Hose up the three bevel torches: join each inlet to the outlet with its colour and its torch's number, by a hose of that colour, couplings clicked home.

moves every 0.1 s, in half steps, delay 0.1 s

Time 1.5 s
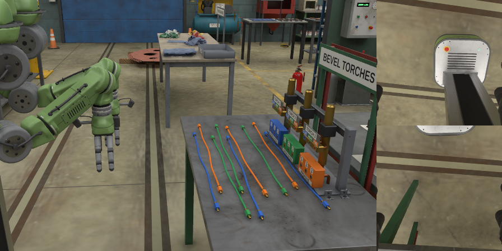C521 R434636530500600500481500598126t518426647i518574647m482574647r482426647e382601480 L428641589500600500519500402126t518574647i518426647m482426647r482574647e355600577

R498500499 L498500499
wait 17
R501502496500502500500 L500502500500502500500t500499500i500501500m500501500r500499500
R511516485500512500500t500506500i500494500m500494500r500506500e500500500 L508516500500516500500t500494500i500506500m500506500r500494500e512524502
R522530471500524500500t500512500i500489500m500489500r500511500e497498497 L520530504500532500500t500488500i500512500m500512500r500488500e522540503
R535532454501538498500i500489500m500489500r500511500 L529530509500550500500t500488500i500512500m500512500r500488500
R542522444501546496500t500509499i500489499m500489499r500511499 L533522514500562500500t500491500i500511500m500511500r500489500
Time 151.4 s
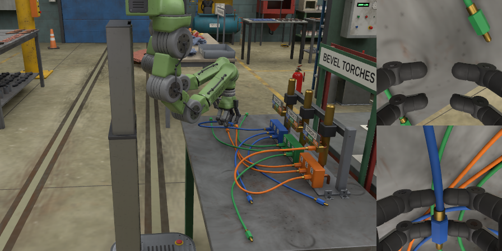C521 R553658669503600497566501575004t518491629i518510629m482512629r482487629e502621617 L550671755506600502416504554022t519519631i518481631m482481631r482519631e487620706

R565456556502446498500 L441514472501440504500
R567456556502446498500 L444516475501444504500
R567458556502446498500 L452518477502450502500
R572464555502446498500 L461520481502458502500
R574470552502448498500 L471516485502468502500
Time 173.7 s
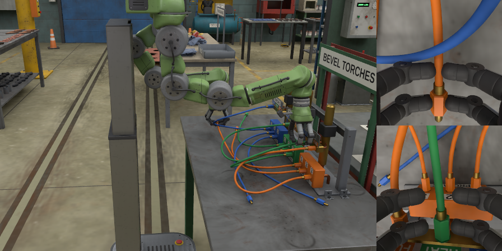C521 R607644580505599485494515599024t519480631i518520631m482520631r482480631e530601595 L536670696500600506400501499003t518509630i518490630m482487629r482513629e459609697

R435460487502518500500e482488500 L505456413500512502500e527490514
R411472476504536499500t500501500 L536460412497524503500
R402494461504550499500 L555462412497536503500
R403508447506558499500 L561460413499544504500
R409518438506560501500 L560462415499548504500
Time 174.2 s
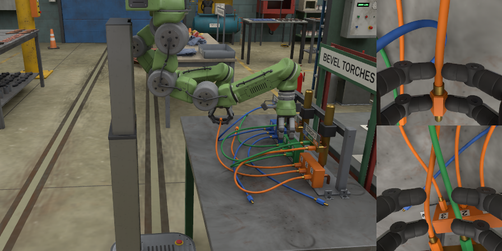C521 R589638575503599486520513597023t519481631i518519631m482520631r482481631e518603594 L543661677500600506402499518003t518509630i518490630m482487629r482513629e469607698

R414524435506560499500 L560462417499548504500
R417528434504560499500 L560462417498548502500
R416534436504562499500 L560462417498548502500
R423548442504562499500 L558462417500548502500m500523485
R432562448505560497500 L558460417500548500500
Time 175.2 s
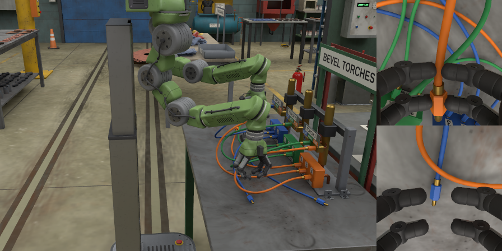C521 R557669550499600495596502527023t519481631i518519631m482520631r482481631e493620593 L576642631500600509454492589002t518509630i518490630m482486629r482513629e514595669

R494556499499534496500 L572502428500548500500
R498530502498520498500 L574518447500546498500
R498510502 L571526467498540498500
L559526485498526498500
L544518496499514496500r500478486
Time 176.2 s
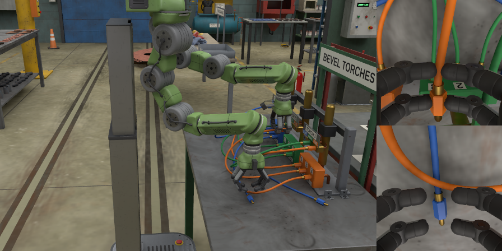C521 R557677549500600495599500511023t519481631i518519631m482520631r482481631e492623594 L597648618503599510491491599002t518509630i518490631m482486630r482513629e532588656

hold
R498498500500498500500 L500498502
R499500487500492498500 L504494501498500498500
R502502474500488498500 L510488502499500494500
R503502468500488500500 L512490503
R504502466500492500500 L512494503
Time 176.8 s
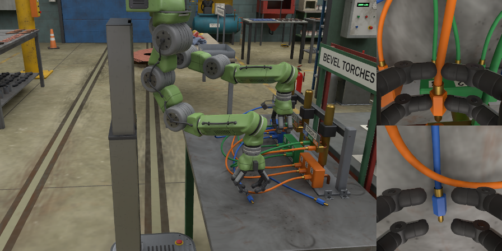C521 R557678547501600495599500516023t519481631i518519631m482520631r482481631e493623593 L599647618505599509491491599002t518509630i518490631m482486630r482513629e532588656

R506504466 L510498502
R505506470 L510498502
R502514480 L507498504
R498524491 L507496504
R496530499 L505498503
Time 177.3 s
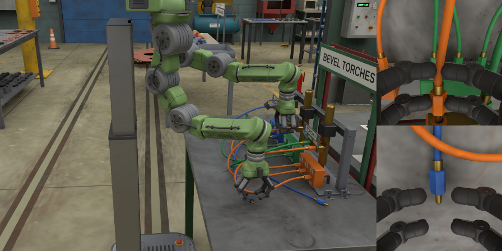C521 R559680538501600496598500519023t519481631i518519631m482520631r482481631e497623589 L602647618506599510491491599002t518509630i518490631m482486630r482513629e534586656

R497530505 L503498503
R496522516 L503498503
R494512527
R492504535
R492502535
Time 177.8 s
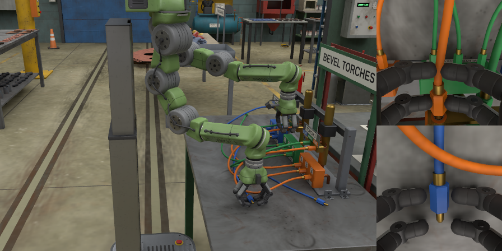C521 R558686542501600495598500519022t519481631i518519630m482520631r482481631e495625592 L603647619506599510491491599002t518508630i518490631m482486630r482513629e535584656

R492502535
R491500531
R492502527
R495502521
R497502514t500499501i500501501
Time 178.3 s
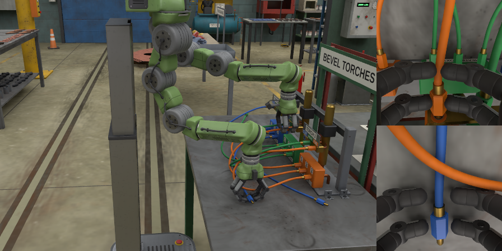C521 R556686549501600495598500519021t519482630i518518630m482520631r482481631e491626595 L604647619506599510491491599002t518508630i518490631m482486630r482513629e535584656

R496500507
R497500503
Ri500502501
Rt500498501
Rt500501501i500498501m500497500r500503500
R498502502t500504501i500496501m500495500r500505500 L503498503
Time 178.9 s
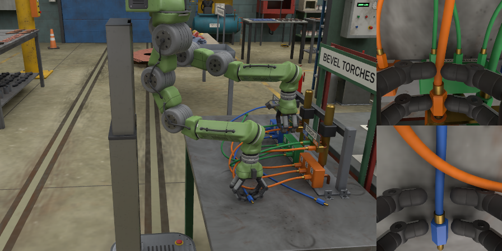C521 R556686550501600495598500519021t519482630i518518630m482519631r482481631e491626595 L604647619506599510491491599002t518508630i518490631m482486630r482513629e535584656

R498504502m500495500r500505500 L510498502
Rt500504500i500495500m500495500r500505500 L514496503
Rt500503500i500495500m500499500r500502500 L516496504
Ri500495500m500500499r500500499 L520498504
R502504502t500503500i500496500 L522498503
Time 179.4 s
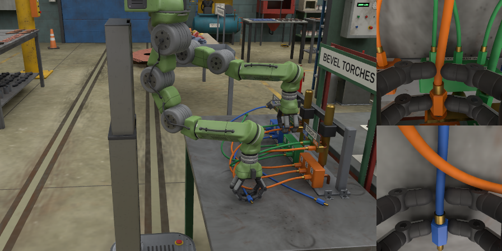C521 R556687550501600495598499519010t519487630i518512630m482515631r482485631e491626595 L605647619506599510491491599002t518508629i518490631m482486630r482513629e537582655

Rt500503501i500496501 L516498504
Rt500503501i500496501
Rt500503500i500495500 L510498502
Rt500499500i500499499 L503498503
Rt500505496i500490494m500490495r500510495 L500498502
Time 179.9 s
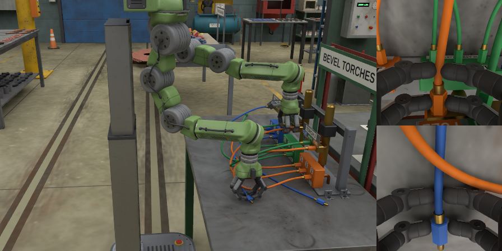C521 R556686550501600495598499519006t519488631i518510631m482516630r482485630e491626595 L606647619506599510491491599002t518508629i518490631m482486630r482513629e538582655

Rt500512492i500482488m500482489r500518489
Rt500516490i500477483m500477485r500524485 L500498502
Rr500522486
hold
Ri500477485 L500498502
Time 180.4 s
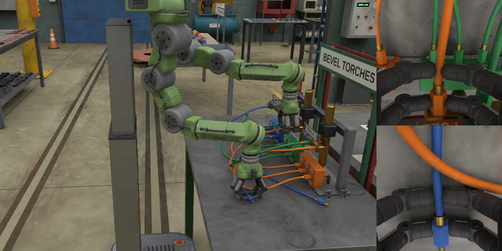C521 R556687550501600495598500519004t519490629i518509629m482513629r482488628e491626595 L606647619506599510491491599002t518508629i518490631m482486630r482513629e537582655

R496500501
R484486498 Lt500491493i500517487m500517489r500484490
R472468496500496500500 L502498502t500502498i500503495m500505497r500495497
R466450494500476502500i500477484m500478486 Lt500510501i500493499m500496501r500504501
R468440497499456504500 L502496502t500510501i500490499m500494501r500506501
R480436499497444503500 L500492502t500509502i500490501m500493502r500506502
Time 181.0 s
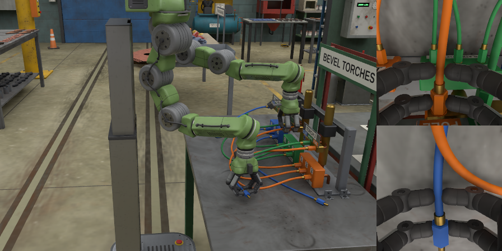C521 R550678549501600496594500534004t519490629i518509629m482513629r482488628e487623597 L606646619506599510491491599014t518516630i518486630m482484630r482516629e537582655

R494432501497440503500 L495486503t500504501i500495501m500496501
R505432503499438504500 L483472504t500501501r500501501
R514434509499438504500 L467460509500498500500t500499500
R523440517497438503500e512486492 L435460524500490500500m500501500e453540524
R529444525497440503500 L409468547500480500500
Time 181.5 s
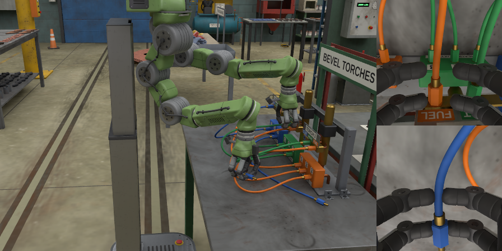C521 R552664550501600494567503574004t519490629i518510629m482513629r482488628e488618597 L602640620506599509489492599023t518519631i518480631m482480631r482519631e535583656

R536450533497440503500m500478486 L413484577498472502500
R536458539497440503500t500515490 L432494599497466503500
R539464544498438502500 L451504616499464504500
R541468544498440502500 L462506621499464504500
R542468549496442499500 L468508622500464502500
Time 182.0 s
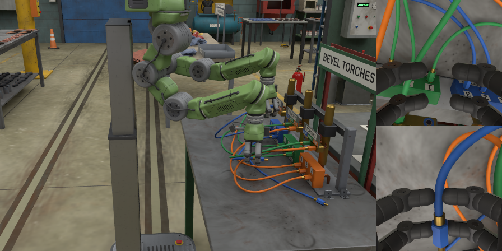C521 R561653559503600492520507598004t519490629i518510630m482513629r482488628e492613595 L585638642505600508464494593022t518519631i518480631m482481631r482519631e518595671

R543468555498450500500 L468508622500464502500
R548466579498468500500 L466506622500464502500
R553464600i500476483 L466506624498464502500
R549472618 L466506624498464502500
R541482626 L468508624500464500500
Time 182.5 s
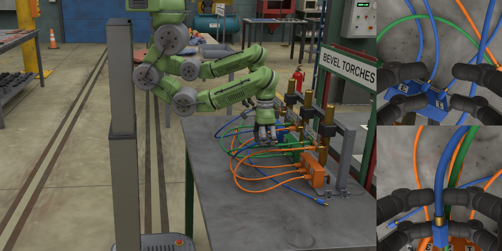C521 R575644581505599491491510599004t519490629i518510630m482513629r482488628e500608596 L576639675502600506435497576022t518519631i518481631m482481631r482519631e503598689

R534490631 L468510622500466500500
R528492631e531484526 L467516620500466500500e466520533
R519498633e528486529 L470538606500464500500e471528526
R511502634e525488532 L473564590500464500500e473534520
R507508633e527494537 L479592565500464500500e486524509
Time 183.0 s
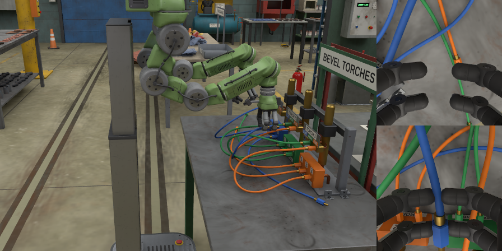C521 R582643615505599490491510599004t519489629i518509629m482513629r482488628e508605604 L569647703501600505415498552022t518519631i518481631m482481631r482519631e494604697

R510508629 L486606542500466498500
R528512613i500477484 L492610527501468496500
R548514589 L493604521501470496500
R555512558504500499500 L494586517501474496500
R548508531 L495566513500480498500
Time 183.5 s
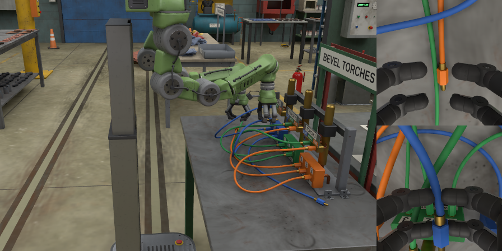C521 R591647641504599491490510599004t519489629i518509629m482513629r482488628e521604615 L567673711500600504404499527022t518519631i518481631m482481631r482519631e490612698

R528504511 L495536505
L496512501500496498500
hold
Le498518502
Le500516500
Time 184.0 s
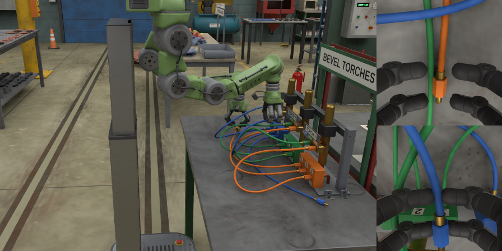C521 R594647643505600492490509599004t519489629i518509629m482513629r482488628e524604616 L567678712501600504402500522022t518519631i518481631m482481631r482519631e489613699

R500500500
hold
hold
hold
R497498497 L497498497
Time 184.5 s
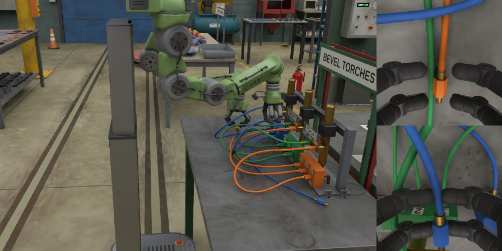C521 R595647643505600492490509599004t519489629i518509629m482513629r482488628e524605616 L567678712501600504402500522022t518519631i518481631m482481631r482519631e489615698

hold
hold
hold
R506500499492504498500 L498514500500504500500
R515502499486508499500 L496526501500506500500
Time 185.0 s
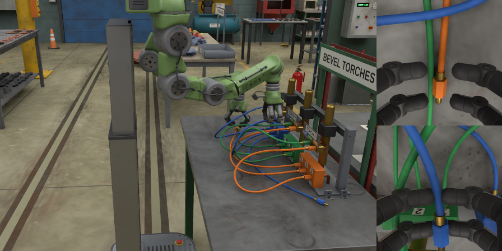C521 R595647642505600492491509599004t519489629i518509629m482513629r482488628e524605616 L567678712501600504402500522022t518519631i518481631m482481631r482519631e489615698

R518500500488506499500 L496534501500506498500
R516500502 L496534501500504498500
R512498501 L496528499
R510498500 L496518499
R508496500 L494514499
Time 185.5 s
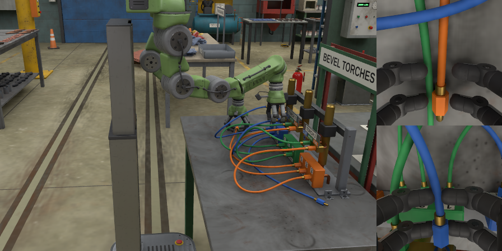C521 R599648642505599485494516599004t519489629i518509629m482513629r482488628e528602619 L567685712502600504403501526021t518519631i518482628m482481631r482519631e489618698

R504498499 Li500499503
Li500499504
R502496500 Li500499505
Li500498506
hold
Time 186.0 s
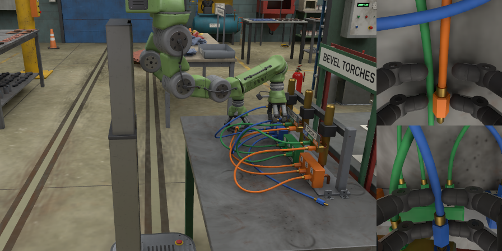C521 R600648643505599485494516599004t519490629i518509629m482514629r482488628e529602619 L567686712503600504403502525021t518519631i518482628m482481631r482519631e489618698

Lt500497500i500496504m500503500r500497500
R506496499 L489512502t500495500i500497503m500505500r500495500
R512496501m500477485 L487514501m500505500r500495500
R516496502 L487514501t500496500i500498503m500505500r500500499
R516496502 Lt500497500i500498502m500501499r500501499
R518494500
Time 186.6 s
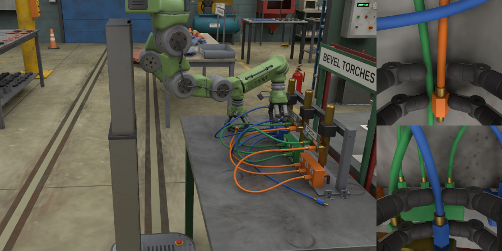C521 R602648643505599485494516599004t519490629i518509630m482514629r482488628e531601620 L566686712503600504403502526016t518513631i518481628m482483631r482517631e488618698

R520496501 Lt500497500i500498503
Li500497503
Lt500498500m500500501
R506494499 Lt500498500m500500501
R500494498 Lt500498500i500497503m500501500
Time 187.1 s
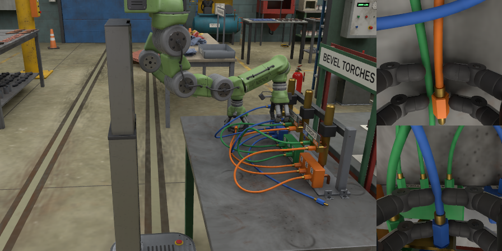C521 R603648643505599485494515599004t519490629i518509630m482514629r482488628e532601620 L566686712503600504403502526015t518510630i518479627m482482630r482518630e488618698

R498494500 Lm500501500
R498494500 Lt500498500
Lm500499500
L492512500502500502500m500499501
R498496500 Lt500498500
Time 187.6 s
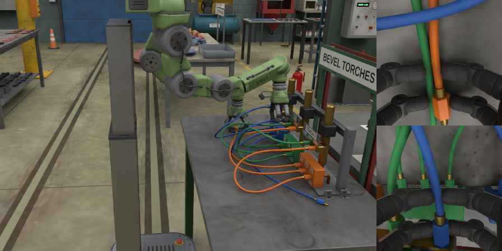C521 R603648643505599485494516599004t519490629i518509630m482514630r482488628e531601620 L566686712503600504403502526012t518508630i518480626m482483630r482518630e488618698

Lm500499501
hold
hold
hold
Lt500503500
L494510501t500499498i500504502m500507498r500492497
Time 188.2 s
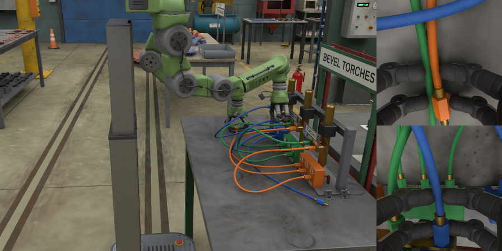C521 R602648643505599485494516599004t519490629i518509630m482514630r482489628e531601620 L566686712503600504403501526011t518507630i518480626m482482630r482518630e488618698

Lt500493494i500512498m500515492r500484491
L494508501t500486490i500519492m500523486r500476485
L492508500i500518492
R498496500 Lt500490494i500517493m500521487r500482490
Lr500483491
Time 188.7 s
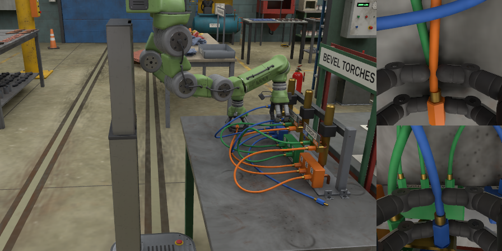C521 R603648643505599485494516599004t519490629i518509630m482514630r482489628e531601620 L566686712502600504403501526004t518504626i518484625m482485628r482511626e488618698

Lt500490495
Lm500522487
Li500517492r500482490
Lt500489494
Li500518492
hold
Lm500523486
Rt500514492i500479485m500478486r500519488 L488500497r500482489
R500496500t500506496i500489492m500487492r500510494 L481484492
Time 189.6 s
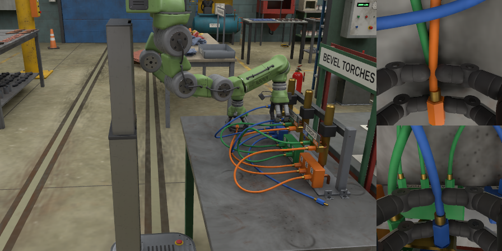C521 R603648643505599485494516599004t519490629i518509630m482514630r482489628e531601620 L566686712502600504403501526003t518503626i518484626m482485629r482511627e488618698

Rt500496500i500503499m500500499r500498500 L473468486502510500500
Rt500492502i500510501m500505501r500493502 L466454478500532500500i500518490r500481489
R500492498t500491502i500511501m500506501r500492502 L455454473500550500500t500488492i500519489m500524486
R498490498r500493502 L449462470500558502500
R490482498t500498500i500503500m500502500r500497501 L445470469500558502500m500524485
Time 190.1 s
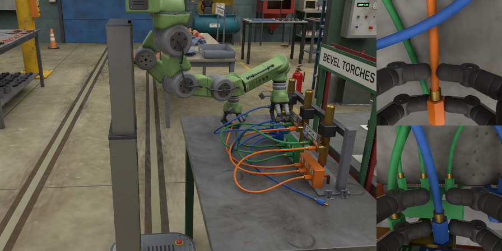C521 R603646643505599485494516599021t519481631i518518630m482518631r482482630e531601620 L558677708503600504412501548003t518504628i518485628m482485629r482511628e477616697

R478466497 L444474469500558502500t500487492r500480488
R456456486500504500500r500501500 L447470470500558502500t500487491
R429460461502512500500e442482468 L462458471500558502500e478496499
R424474429502520500500 L483446474500560502500i500520488m500524484
R450486394504524501500 L507440479500558500500t500487491
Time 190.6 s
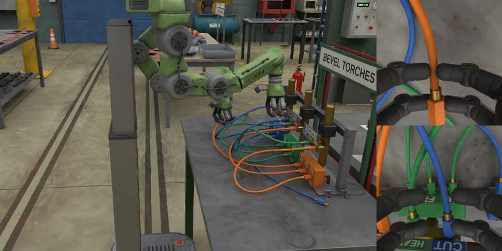C521 R593638638505599486499514599023t519481630i518519630m482519631r482481631e520598614 L546668700504600502448500585003t518504628i518485628m482486630r482511628e467614696

R478498372503526503500 L524440485500558502500
R494500363503528503500 L538440488500554502500r500479487
R500502363502528500500 L553440481500544502500
R500502363502528500500 L572436465
R500502365502528500500 L586436448500508500500
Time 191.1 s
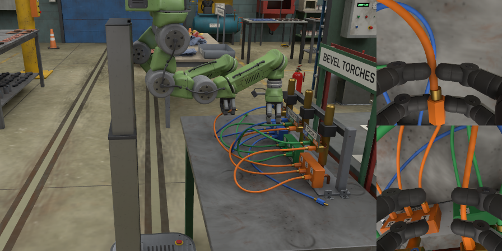C521 R588637609503599489520510597023t519481630i518519630m482519631r482481631e515599603 L553655697504600500488500599003t518504629i518485629m482486630r482511628e476611696

R502502365502528500500 L591446434
R506504364502528498500 L586464419
R509504363502528498500 L575484404
R512510365502528498500e529492453 L568500407
R519520371500528498500e534492450 L572514426
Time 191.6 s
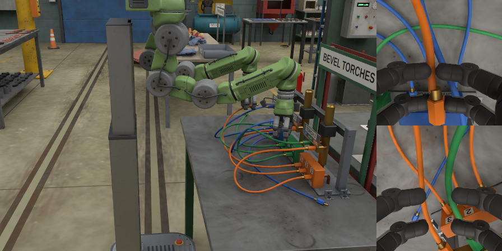C521 R590638575501600492543507590023t519481630i518519630m482519631r482481631e518600593 L575644679503600501492500600003t518504629i518485629m482485630r482511628e500602692

R529538383501526496500 L572520453
R543564403501526496500 L564518480m500525484
R556582425501528496500 L544508496
R560598444501528496500 L520504502
R562600463501526494500
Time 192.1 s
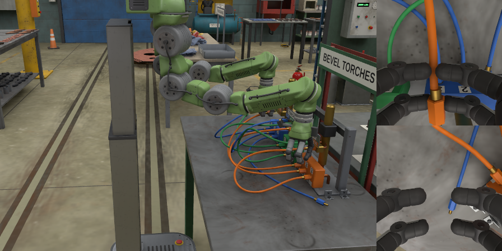C521 R600651547500600495563504577023t519481630i518519630m482519631r482481631e529602580 L592648667503600501492500600003t518504629i518485629m482485630r482511628e516601686

R559596485500524492500
R553586502500522492500 Li500520487
R544570512499518494500
R531548515499512494500
R516524512
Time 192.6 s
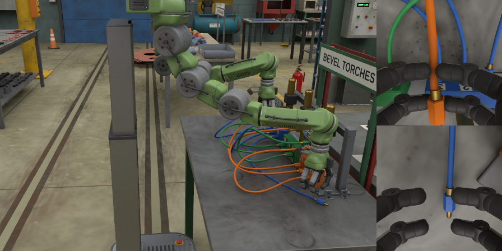C521 R614674542501600496578502563023t519481630i518519630m482519631r482481631e542603575 L593648667504600500492500600003t518504629i518485629m482485630r482511628e516601686

R503506507501502496500
hold
hold
hold
hold
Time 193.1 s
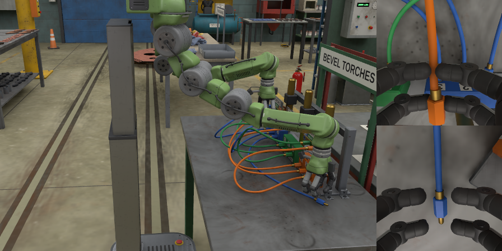C521 R616677544503600497580500561023t519481630i518519630m482519631r482481631e543604575 L593648667504600500492500600003t519503628i518485629m482485630r482511628e516601686

R499498506 L499500504
R499498506
Lt500487491
hold
hold
R493512503498492500500 L501506506500506500500i500521486
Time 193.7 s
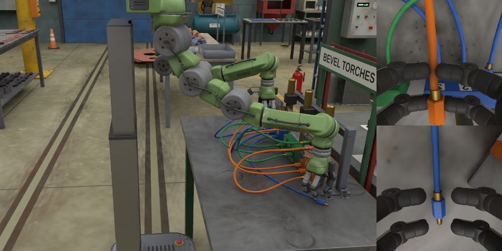C521 R617677544503600496580500561023t519481630i518519630m482519631r482481631e543604575 L593648668504600500492500600003t519503628i518484630m482485630r482511628e516601686

R491528504498484500500 L508512510500512500500
R489538504498482500500 L510510510
R491534502498486500500 L509502506
R493528503 L506498501
R496518501 L506496501
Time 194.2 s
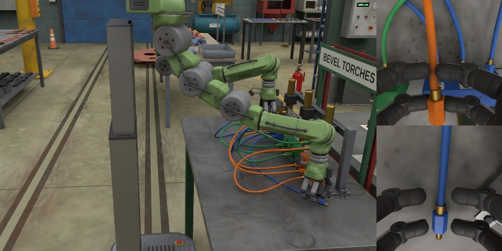C521 R615684544503600496573501569023t519481630i518519630m482519631r482481631e542606575 L595650669504600500497500600003t519503628i518484630m482485630r482511628e518602686

R496508501 L508496502
Ri500500501 L508496502
L506496501
L505494503
Rt499500501
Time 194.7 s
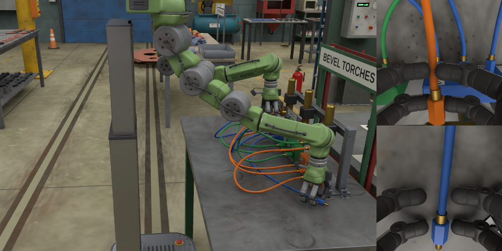C521 R615686544504600495572501569022t519481630i518519630m482519631r482481631e543606575 L597650669504600500497500600003t519503628i518484630m482485630r482511628e521601686

L502494502
hold
Ri500501502
Rt500502501i500498501m500497500r500503500
R498504502t501504501i500496501m500495500r500505500 L505492503
Ri500495500r500505500 L511490505
